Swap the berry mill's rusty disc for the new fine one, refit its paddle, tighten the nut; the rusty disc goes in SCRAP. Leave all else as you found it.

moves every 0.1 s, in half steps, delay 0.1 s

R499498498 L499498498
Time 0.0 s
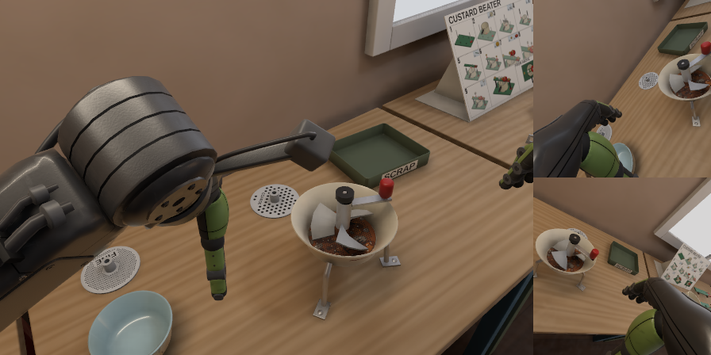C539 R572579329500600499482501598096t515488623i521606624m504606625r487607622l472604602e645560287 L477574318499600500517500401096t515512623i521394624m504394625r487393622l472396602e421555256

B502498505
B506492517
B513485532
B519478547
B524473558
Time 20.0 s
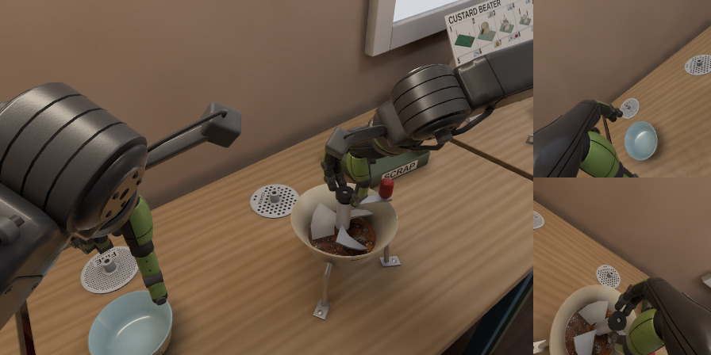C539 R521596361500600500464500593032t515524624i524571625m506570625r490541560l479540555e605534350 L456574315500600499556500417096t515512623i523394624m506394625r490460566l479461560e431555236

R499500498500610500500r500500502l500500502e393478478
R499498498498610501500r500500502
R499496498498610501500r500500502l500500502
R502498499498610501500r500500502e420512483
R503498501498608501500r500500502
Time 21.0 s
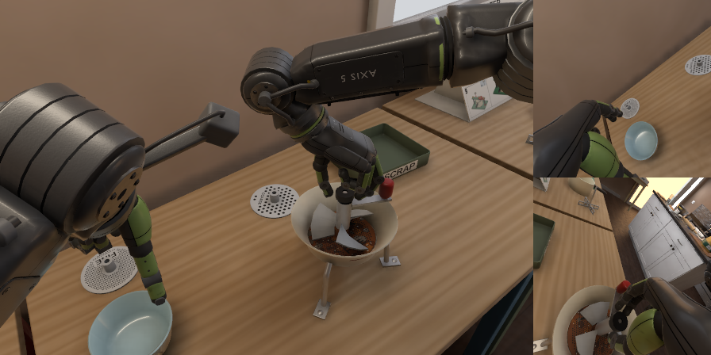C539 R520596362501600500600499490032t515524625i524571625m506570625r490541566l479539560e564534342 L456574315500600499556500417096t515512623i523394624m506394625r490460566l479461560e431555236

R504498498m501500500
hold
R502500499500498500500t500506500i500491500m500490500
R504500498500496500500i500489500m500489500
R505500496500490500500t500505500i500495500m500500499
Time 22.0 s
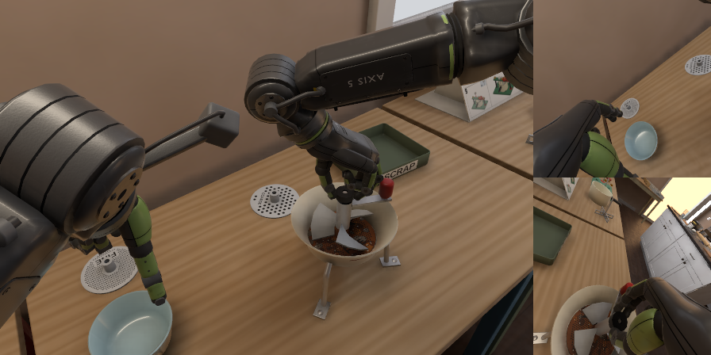C539 R520596361501600500599499513021t516529624i524565625m506566625r490541565l479539559e567531341 L456574315500600499556500417096t515512623i523394624m506394625r490460566l479461560e431555236

R504498498500390500500m500485494r500500497l501500498
R503498497500390500500l500500498e577482511
R503498497500392500500r500500497l500500498
R504498498500392500500
R504498498500392500500t501529488r500501497l500501498e606522525
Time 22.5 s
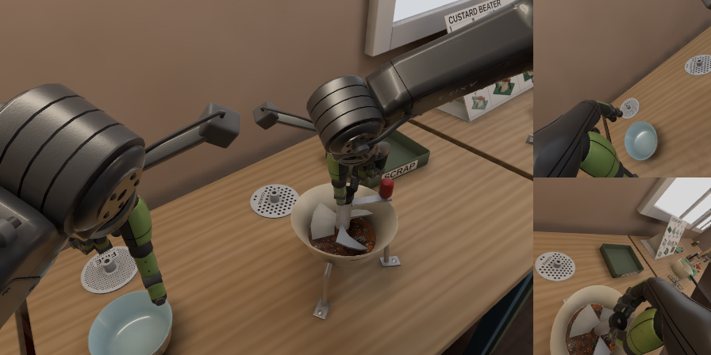C539 R520596361501600500530500595020t516530624i524564626m505565625r490540560l479540555e586526344 L456574315500600499556500417096t515512623i523394624m506394625r490460566l479461560e431555236

R504498498500392500500
R505498498500394500500
R505498498501398502500t500529488r500501498l500501498e591552516
R504498500500404500500
R504498500500412500500
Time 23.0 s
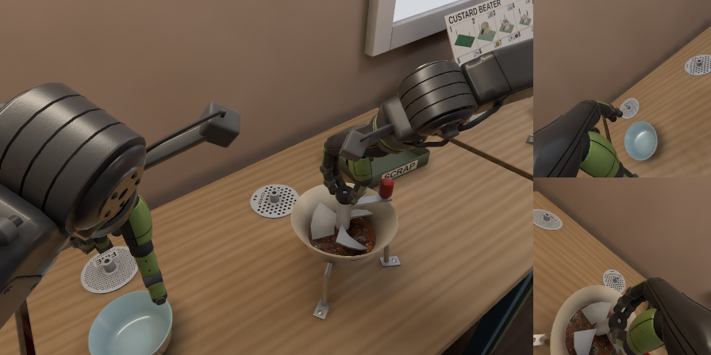C539 R520596361500600501435500576020t516530624i524565626m505565626r490542557l479541552e613536349 L456574315500600499556500417096t515512623i523394624m506394625r490460566l479461560e431555236

R504500500498418501500
R504498500498434501500e516554517
R504498500498464501500
hold
hold
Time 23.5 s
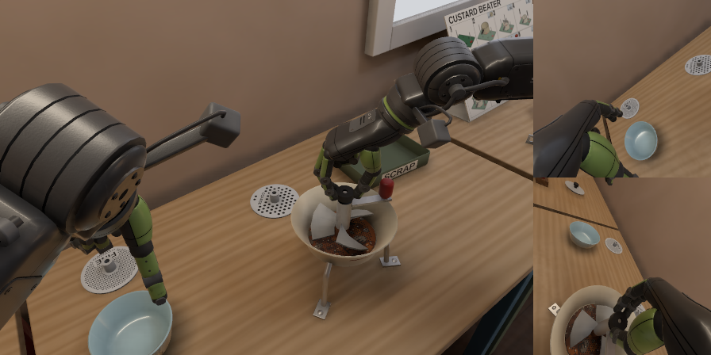C539 R521596361499600501402499520020t515530624i524565626m505565626r490542556l478541551e621548353 L456574315500600499556500417096t515512623i523394624m506394625r490460566l479461560e431555236

hold
R503498501497504499500t500517494i499490497m501490496
R503498501497510499500t500503499i500498499m500498499
R504498500497524499500t500498500i500502500m500502500
R504500498499538498500t500497500i499504500m499503500
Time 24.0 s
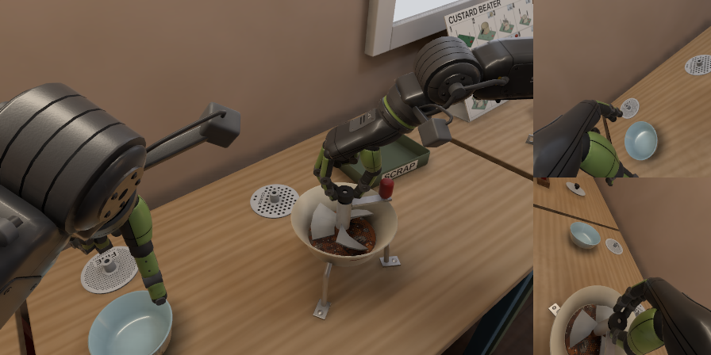C539 R521596361499600501402499522021t515529624i525565626m506566626r490542556l478541551e621548353 L456574315500600499556500417096t515512623i523394624m506394625r490460566l479461560e431555236

R502500499499560498500t500494500i499505500m500504500r500499502l500499501
R500500500498578501500m501504499l501498503
R499498498498586501500m501501499r500499505l500498505
R499498498498596501500i500500499e429444488
R497496499500604500500i500499500l500500502
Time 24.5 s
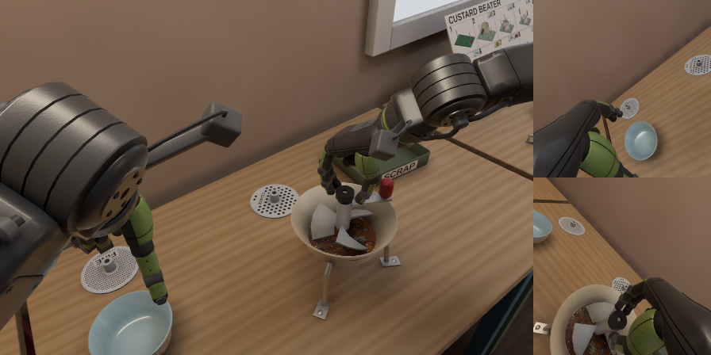C539 R521596361500600500431500573033t514523624i524571626m506571625r491541559l479539554e615540351 L456574315500600499556500417096t515512623i523394624m506394625r490460566l479461560e431555236

R497498497500608500500i500499500r500500502l501500502
R498500496498610501500e392464479
R501500497497610499500t501500501r500500502l500500502
R502498499497610499500r499500502l500500502
R502500499498610501500
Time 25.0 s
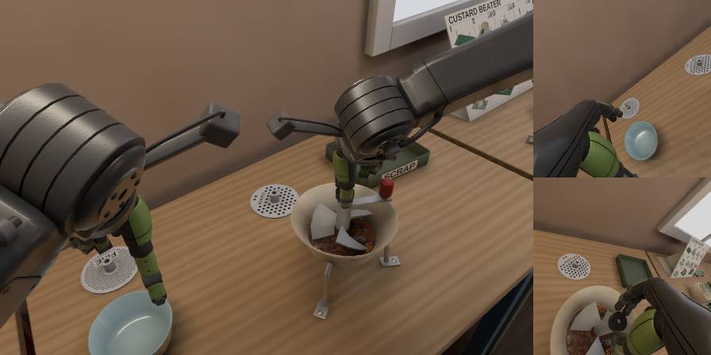C539 R520596361500600500525500597033t515523624i524570626m506571625r491541563l479539558e588529346 L456574315500600499556500417096t515512623i523394624m506394625r490460566l479461560e431555236

R500498500500610500500r500500502e420512483
R500498500500608500500
R502498499498608501500
R503500501498608501500r500500501e456528496
R503498501500592500500e465514490
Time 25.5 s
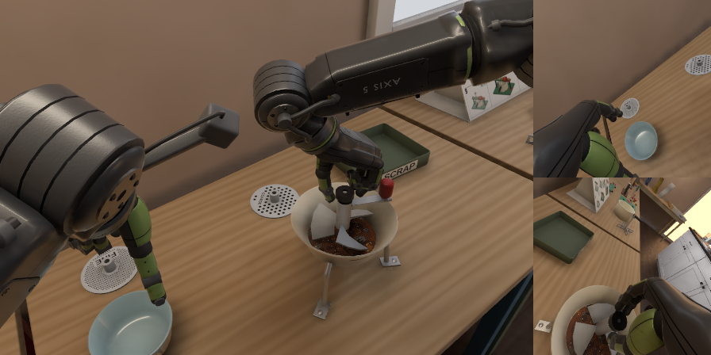C539 R520596361500600500596500526032t515523625i524570626m506571625r490541565l479539559e568533343 L456574315500600499556500417096t515512623i523394624m506394625r490460566l479461560e431555236

R502496499501548502500
R502496499501512502500
hold
hold
R503500501500498500500t500506500i500490500m500491500
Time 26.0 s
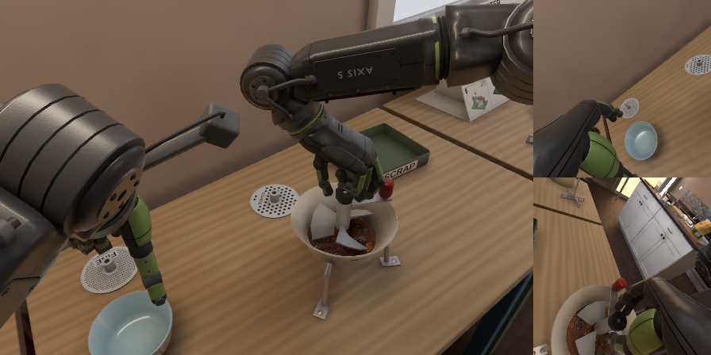C539 R520595361500600500599500484032t515523625i524570626m506571625r490540566l479539559e564535342 L456574315500600499556500417096t515512623i523394624m506394625r490460566l479461560e431555236

R503500501500494500500i500489500m500489500
R504500498500478500500t500506500i500494500m500496500
R502498499501460502500t500501499i499499499m500499499
R500500500500430500500t500513496i498492497m500494497r500500499l500500499e519476494
R501500497500404500500t501524492i498486496m500488496r500500497l501500498
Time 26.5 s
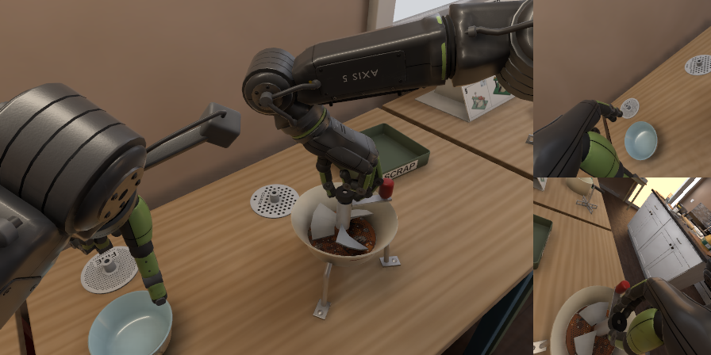C539 R520596362500600500600500501023t516527625i524564626m506566626r490540566l479539559e565533342 L456574315500600499556500417096t515512623i523394624m506394625r490460566l479461560e431555236

R503496497502392499500t502531488i498482494m500484494l501500497
R503496497502390499500r500500497
R503498497500390500500m499485493r500500497l501500497e572480509
R505498496500392500500r500500497
R505498498500392500500r500500497l500500498
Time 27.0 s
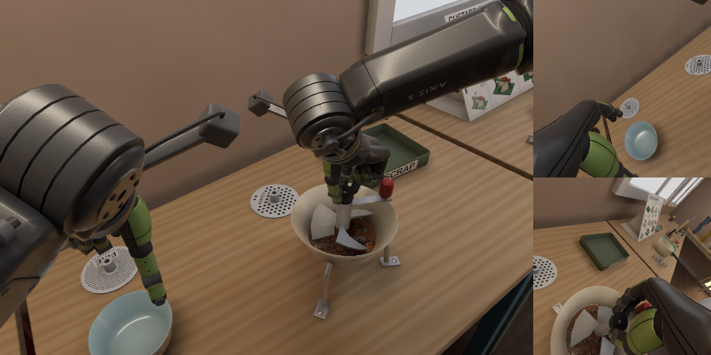C539 R520596361500600500554500584019t516529624i525562626m507565625r490540562l479539556e580526343 L456574315500600499556500417096t515512623i523394624m506394625r490460566l479461560e431555236

R505498498500390500500t501530488i496484494r500500497l500500498
R505498498500390500500e607532522
R506498499500392500500
R508498499500398500500r499501498l500501499
R506498499501404502500
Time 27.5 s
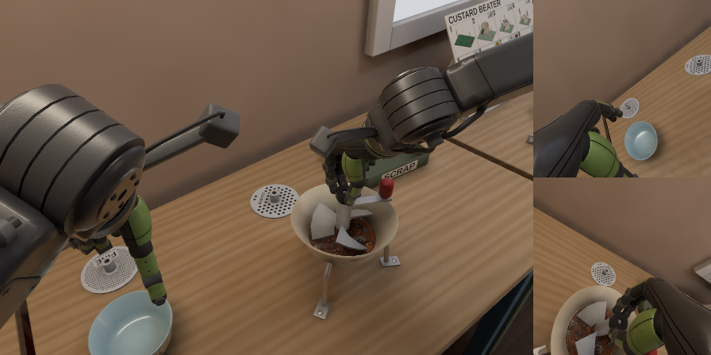C539 R520596361501600500455501589019t517529624i525562626m506565625r491540558l479539553e607533348 L456574315500600499556500417096t515512623i523394624m506394625r490460566l479461560e431555236

R507498501501410502500e558548511
R507498501500416500500r500501499l500501499
R505498502500424500500e521556517
R505498502499454503500
Rt500529488r500502499l500501500
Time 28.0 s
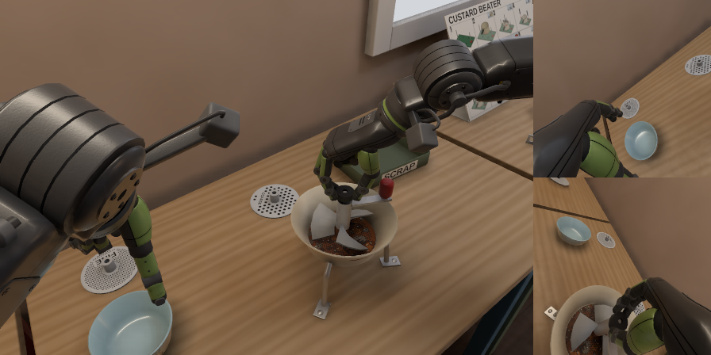C539 R520596361501600501405500533019t517530624i525563626m506565625r490541557l478541551e620546352 L456574315500600499556500417096t515512623i523394624m506394625r490460566l479461560e431555236

hold
hold
R505498502499504498500t500515495i498491497m500492497r500499500
R505498502499508498500t501500500i500500501m500499500
R505498502497522499500t500498500i500502500m500502500
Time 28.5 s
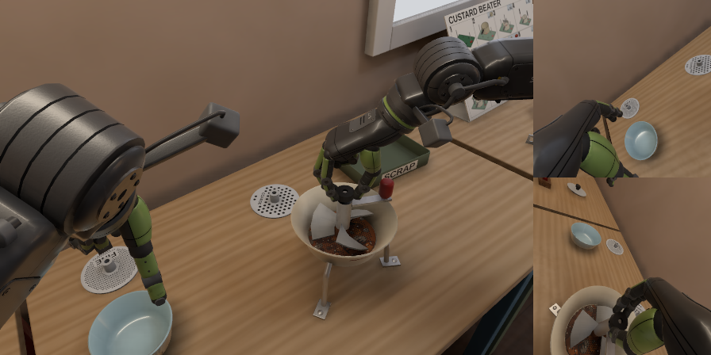C539 R521596361499600501402499520019t516530624i525563626m506565625r490543556l478542551e621548353 L456574315500600499556500417096t515512623i523394624m506394625r490460566l479461560e431555236

R505498502498540501500t500496500i500503500m500503500
R503500501498560501500t500494500i499507499m500505499r500499502l500499502
R502500499497576499500t499495500i499506499r500497503
R499498498499588498500i498504498m500502499r500499506l501498506
R499498498500598500500t499500500i499500499m500499500l501499504
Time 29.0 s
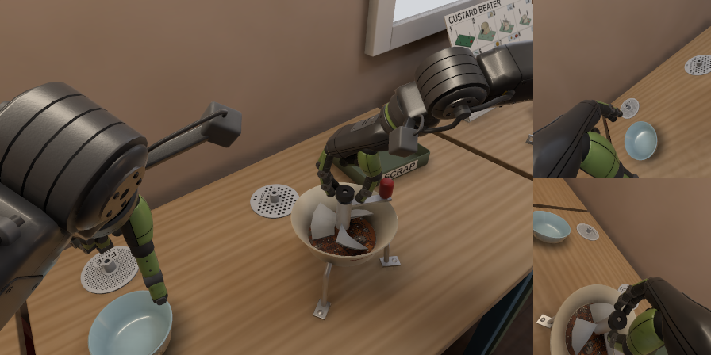C539 R521596361500600500420500560033t516524624i525571626m506572625r490541558l478541553e618542351 L456574315500600499556500417096t515512623i523394624m506394625r490460566l479461560e431555236

R497498499500604500500i500499500m500498500r500499503l500500503e413446487
R498498496498608501500i500498501r500500502l500500502
R498496496498610501500r500500502
R499498498499610498500r500501503e393476476
R500500500499610498500r500500502l500500501
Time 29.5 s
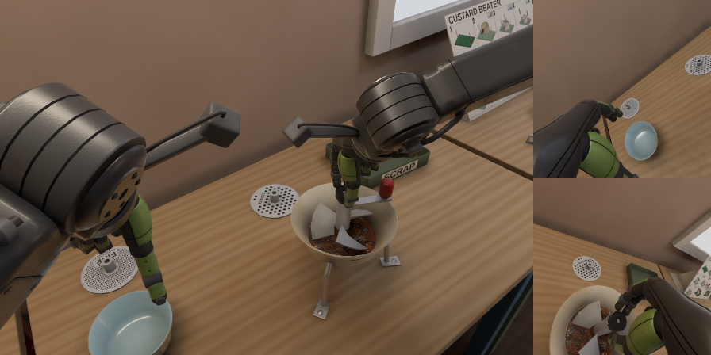C539 R521596361499600500505500600032t515524624i524570625m506570625r490540564l478540558e594530348 L456574315500600499556500417096t515512623i523394624m506394625r490460566l479461560e431555236

R501498497498610501500
R502500499498610501500r500500501e421512485
R503500501498608501500l501499501
R500498500500608500500
R502498499500608500500e451526494
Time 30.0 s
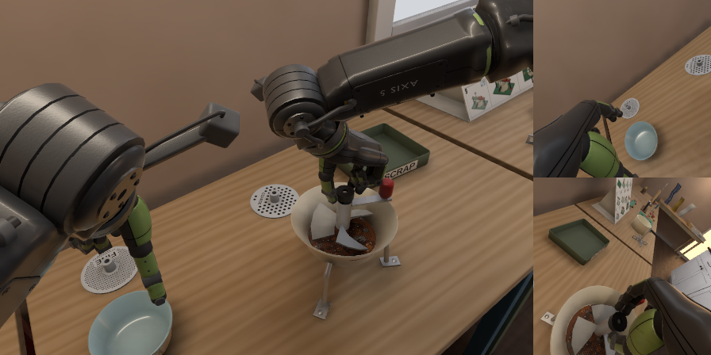C539 R520596361500600500589500546032t515524624i524570626m506570625r490540566l478539559e571531343 L456574315500600499556500417096t515512623i523394624m506394625r490460566l479461560e431555236

R503498501501592502500e465510490
R503498501501548502500
hold
R504498498498500501500
R502498499
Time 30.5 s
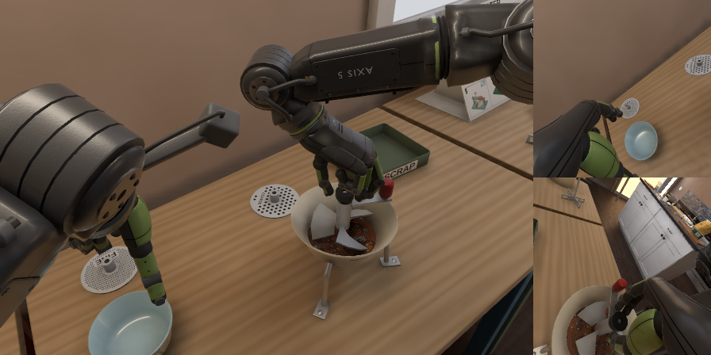C539 R520596362500600500599500484032t515524624i524570626m506570625r490540566l479539560e564535342 L456574315500600499556500417096t515512623i523394624m506394625r490460566l479461560e431555236

R502498499500500500500
R502498499t500509500i500494500m500491500
R502498499500496500500t500510500m500489500
R500498500500488500500t500506500i500494500m500495500
R500498500501474502500t500503499i500497499
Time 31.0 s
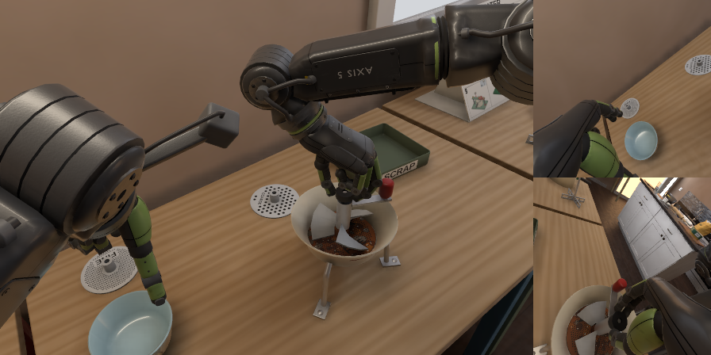C539 R520595362501600500599499485023t515528625i524566626m506566626r490540566l479539560e564535342 L456574315500600499556500417096t515512623i523394624m506394625r490460566l479461560e431555236

R502500499501452502500t501515495i499492497m499492496r500500498l500501498
R502500499500422500500t502526490i498486495m499486493r500500497l500500497e524472494
R502498499502400499500t502530488i498485495m499484493
R503498497502392499500t502526490i498487496m500486494r500500497l501500497
R504498498500392500500t502528488i498485495m500484493r500500497
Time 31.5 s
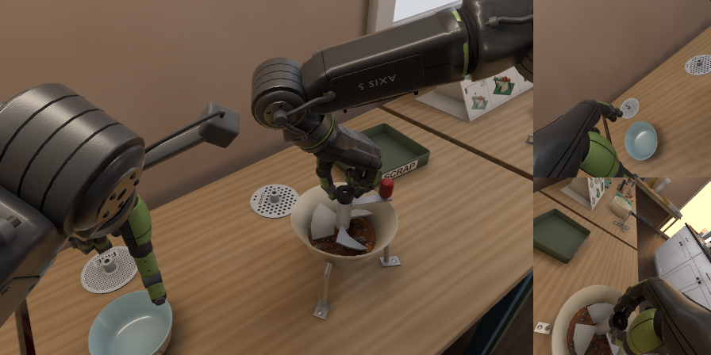C539 R520596361500600500591500542020t516530624i524565625m505565625r490540564l479539557e569529341 L456574315500600499556500417096t515512623i523394624m506394625r490460566l479461560e431555236

R504498498500392500500r500500497l501501498
R504498498502392499500r500500497l500500498e585492514
R504498498502392499500l500500498
R504498500500392500500t501527490i497487496m500486494r500501497l500500498
R504498500500390500500m500485494l500501498
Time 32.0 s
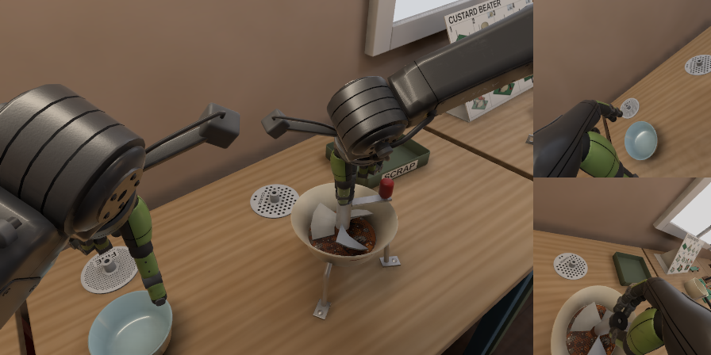C539 R520596361500600500510500600020t516530624i524564625m506565625r491540559l479540554e591527345 L456574315500600499556500417096t515512623i523394624m506394625r490460566l479461560e431555236

R504498500502392499500t500524491i498488496m500487495e600544518
R504498500502400499500t501527490i498486496m499485494r499501499l500501499
R504498500500406500500t501529488i498486495r499501499l500501499
R503498501500412500500t501529489m499484493
R503498503500418500500t501528489r500501499
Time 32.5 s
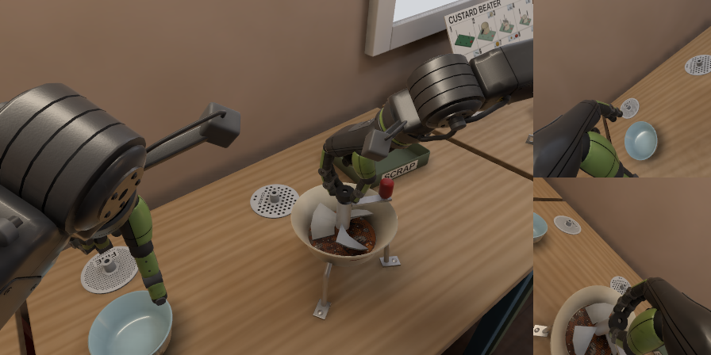C539 R520596361500600500422500563020t516530624i524564625m506565625r490541557l479541551e616539350 L456574315500600499556500417096t515512623i523394624m506394625r490460566l479461560e431555236

R503498503500432500500e516552517
R503498501498464501500
hold
hold
R503498501499504498500t500524491i498488496m500487494r500501500
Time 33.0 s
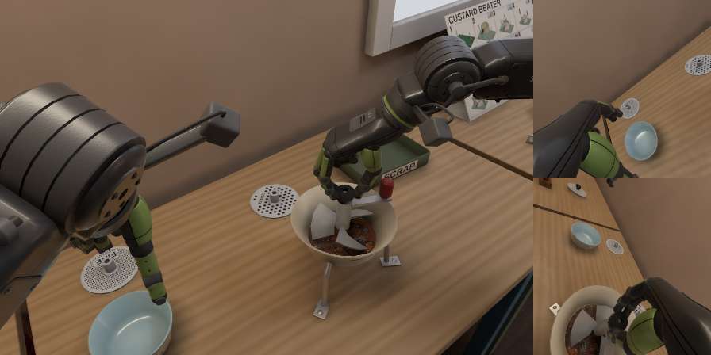C539 R521596361499600500402499519020t516530624i524564625m506565625r490542556l478541551e621549353 L456574315500600499556500417096t515512623i523394624m506394625r490460566l479461560e431555236

R503498501499508498500t500510497i499495499m500494498
R503498501499522498500t500499500i500501500m500501500r500499500
R501498502497540499500t500497500i500503500m499502500r500499500
R500498500497560499500t500496500i500504500m500504500
R501498497498576501500t500497500
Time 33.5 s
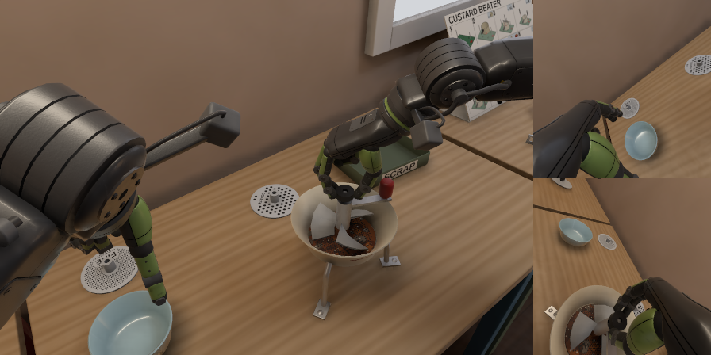C539 R521596361500600500406500535025t516528624i524567625m506567626r490542556l478541551e620547352 L456574315500600499556500417096t515512623i523394624m506394625r490460566l479461560e431555236

R501498497500588500500i500502500m500502500e451450489
R499498498500596500500
R497498497500604500500t500499500r500500503l500500503
R497500497497608499500i499500500r500499504l500499503e395450481
R499498498498610501500t499499501r500499507l501498506
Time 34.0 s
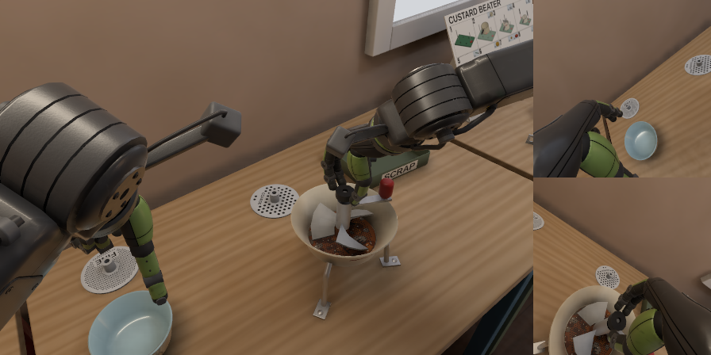C539 R521596361500600500464500593030t516525624i524570625m506570626r490542557l478541551e605534350 L456574315500600499556500417096t515512623i523394624m506394625r490460566l479461560e431555236

R499498498500610500500l500499503
R501500497497610499500r500499504l500500503
R501500497497610499500r500500502l500500502e408502480
R500500500497610499500r500500502
R500498500500610500500
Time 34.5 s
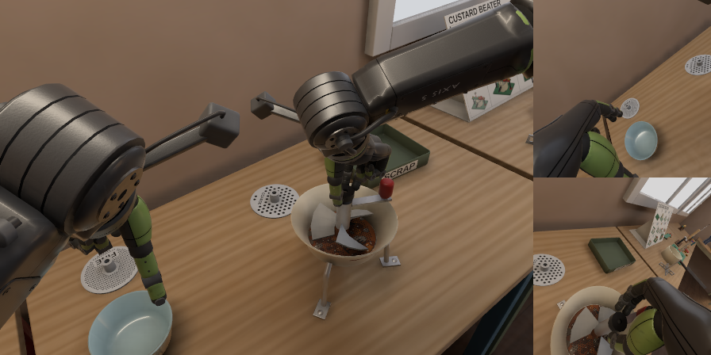C539 R520596361500600500563500578032t515524625i523570625m506570626r490540565l478540557e579529344 L456574315500600499556500417096t515512623i523394624m506394625r490460566l479461560e431555236

R502498499500608500500l500500501
R503498501498608501500e452522491
R503498501499592503500e463508486
R502496499501548502500
Rl501499501
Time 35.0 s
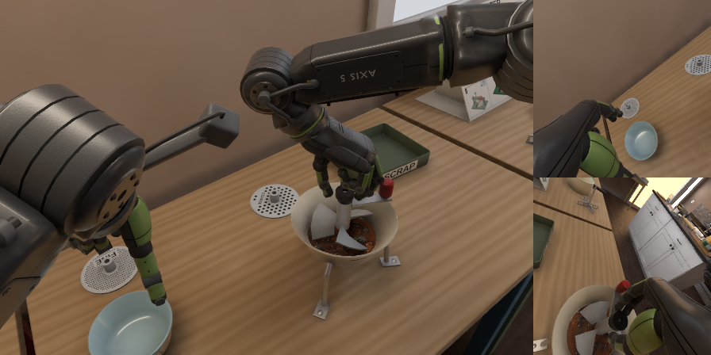C539 R520595362500600500599500490031t515524625i523570625m506570626r490540566l478540559e564534342 L456574315500600499556500417096t515512623i523394624m506394625r490460566l479461560e431555236

R504498498500500500500
R503500501
hold
Rt500506500i500490500m500490500
R504498498500496500500m500489500
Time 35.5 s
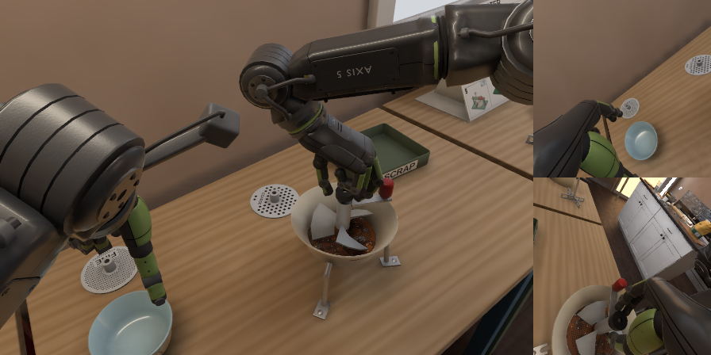C539 R520595362500600500599500484031t515524625i523570625m506570626r490540566l479539560e563535342 L456574315500600499556500417096t515512623i523394624m506394625r490460566l479461560e431555236

R504500498500488500500t500506499i500499499m500499499
R500500500501474502500t500505499i499496499m500496498
R500500500500452500500t501517495i499491497m500491496r500500498l500501498
R502500499500422500500t502526490i498483495m500485494r500500497l500500497
R504498498500400500500t503531488i498481494m499483493e540466497
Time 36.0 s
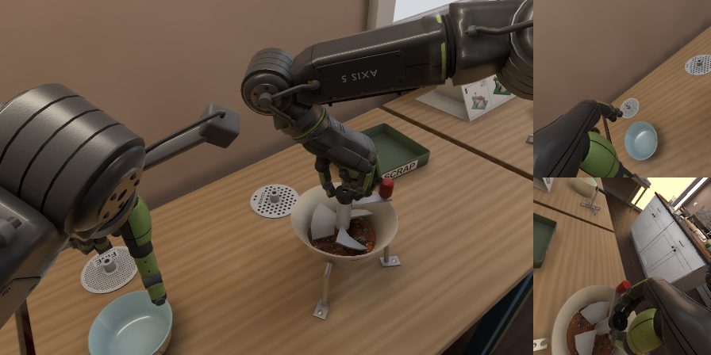C539 R520595362500600500600500499023t515528625i524566626m506566626r490540566l479539560e565533341 L456574315500600499556500417096t515512623i523394624m506394625r490460566l479461560e431555236

R504498498502392499500i497482494m499483493r500500497l501500497
R504498498502390499500t503531488r500500497
R502498499500390500500t503531487l501501498
R502498499500392500500m500486494r500500497l500500498e586492516
R504498498500392500500
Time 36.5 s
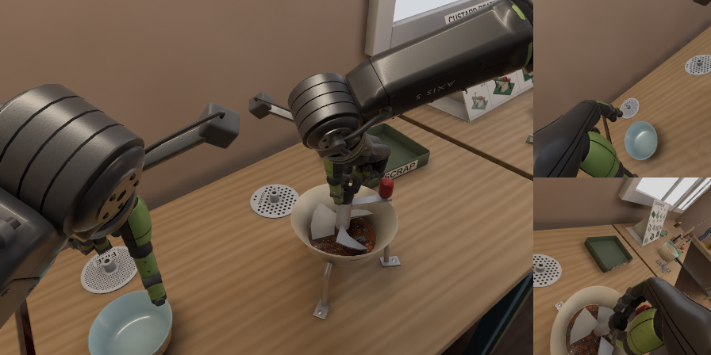C539 R520596361500600500549500587020t515529624i524564626m505564625r491540561l479539555e581526343 L456574315500600499556500417096t515512623i523394624m506394625r490460566l479461560e431555236

R504498498502392499500r499500497l500500498
R504498500502392499500t502528490i498484495m500487495r499501498l500501498
R504498500500394500500e601546520
R504498500500400500500r500501499l500501499
R504498500500406500500t502531488i497482494m500486494r500501499l500501499
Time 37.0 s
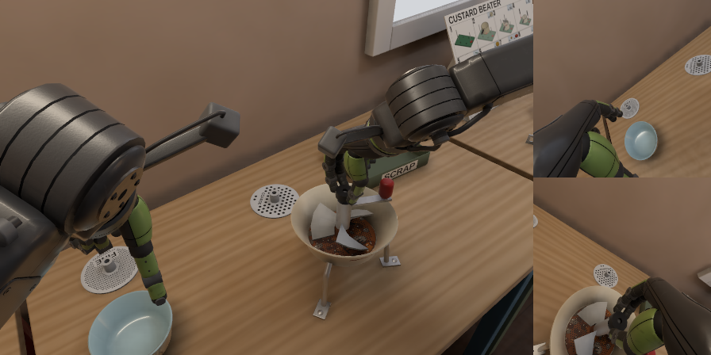C539 R520596361500600500450500587020t516529624i524564626m505564626r490541557l479540552e609533349 L456574315500600499556500417096t515512623i523394624m506394625r490460566l479461560e431555236

R503500501500412500500
R503500501500416500500m500485493r500501499l500501499
R503498501500432500500r500501499e515550515
R503498501500464500500
hold
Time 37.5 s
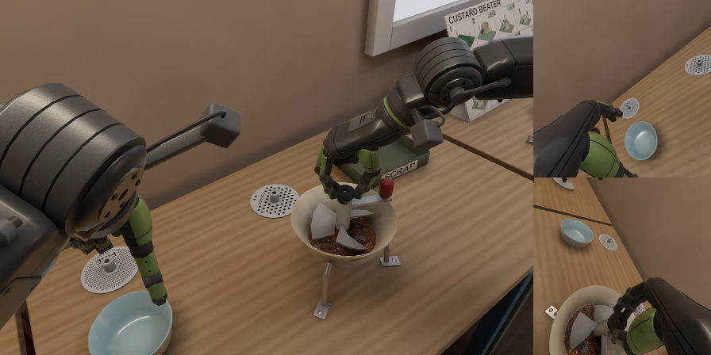C539 R521595361500600501404500529020t516529624i524565626m505564626r490542556l478542551e620547353 L456574315500600499556500417096t515512623i523394624m506394625r490460566l479461560e431555236

hold
hold
R503500501497504499500t501519494i498489496m500491496
R503500501497508499500t500503499i500498499m500498499
R503500501499522498500t500498500i500502500m500502500
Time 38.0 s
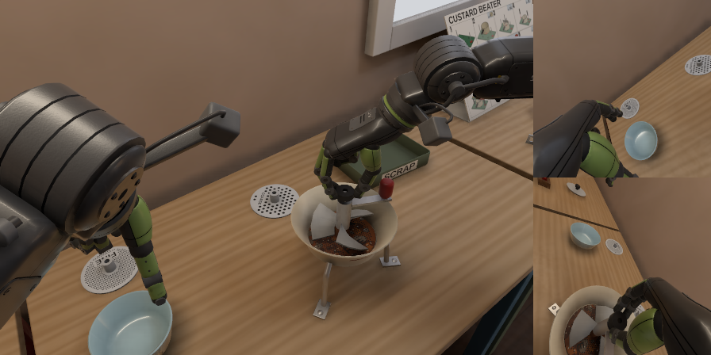C539 R521595361499600500402499520021t516529624i524565626m505564626r490542556l478542551e621548353 L456574315500600499556500417096t515512623i523394624m506394625r490460566l479461560e431555236

R502500499499540498500t500496500i500503500m500503500
R502500499497560499500t500494500i499506500m500506500r500499502l500499501
R501500497497576499500t499495500r500497503
R498498496500588500500t499498500i500502500m501502500r500499505l501498505
R497496497500596500500r500499504l501499504e429444488
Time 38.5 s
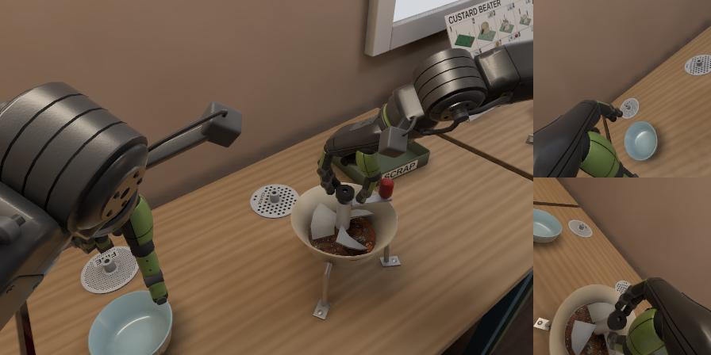C539 R521596361500600500425500566034t515522624i524572626m505571626r490540558l478541552e618542351 L456574315500600499556500417096t515512623i523394624m506394625r490460566l479461560e431555236

R497496499498604501500t500501500i500498499m501499499r500500503l501499506
R499498498500608500500r500500502
R499500498500610500500i500499500r500500502l500499503e392462479
R499500498498610501500r500500502l500500502
R501498497497610499500r500500502
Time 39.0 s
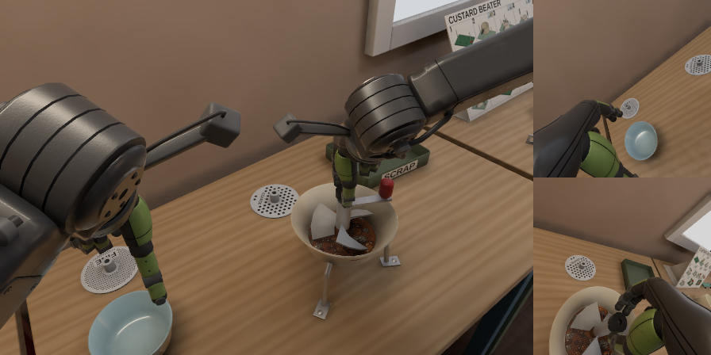C539 R520596362500600500505500600032t515523624i524570625m506570625r490540563l479539558e594530347 L456574315500600499556500417096t515512623i523394624m506394625r490460566l479461560e431555236

R501500497497610499500r500500502
R500498500500610500500r500500502e419512481
R502498499500608500500
R502498499498608501500
R503498501498608501500e454526495
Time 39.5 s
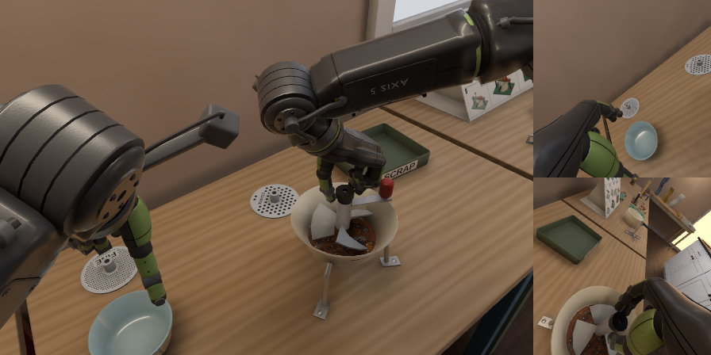C539 R520595361500600500593500536032t515523624i524570626m506570625r490540566l479539560e571531343 L456574315500600499556500417096t515512623i523394624m506394625r490460566l479461560e431555236

R503498501500592500500e465512490
R500498500501548502500
R502498499501512502500
hold
hold
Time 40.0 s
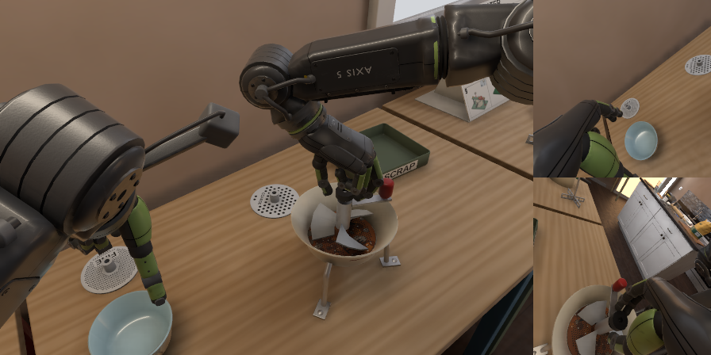C539 R520595362500600500599500484032t515523624i524570626m506570625r490540566l479539560e564535342 L456574315500600499556500417096t515512623i523394624m506394625r490460566l479461560e431555236

R504498500500498500500t500509500i500494500m500491500
R504496498500494500500t500511500m500490500
R504496498500478500500t500505500i500494500m500499500
R502498499500460500500t500505498i499496499m500497498
R502498499500430500500t501517494i498491497m499491496r500501498l500500498e519476494
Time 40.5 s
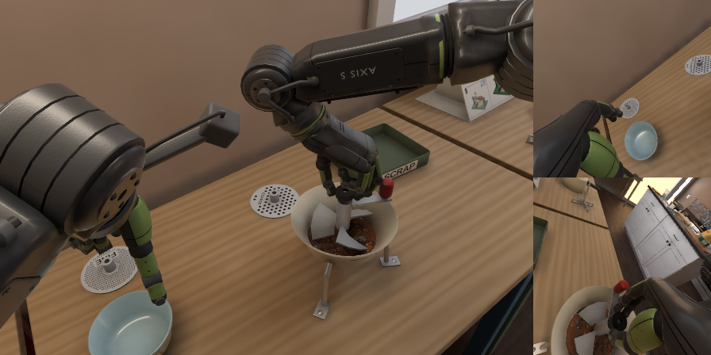C539 R520595362500600500600500496024t516527625i524566626m506567626r490540566l479539560e564534342 L456574315500600499556500417096t515512623i523394624m506394625r490460566l479461560e431555236

R504498498500404500500t501523492i498488496m499488495r500500497l501500497
R503498497502394499500t501523492i499488496m500488495r500500497
R504496498502392499500t501525491i498486496m500488495r500500497l501501497
R504496498500390500500t502528489i498485495m500487495r500500497e575480510
R504496498500392500500t502529488m500486494r500500497l500500498
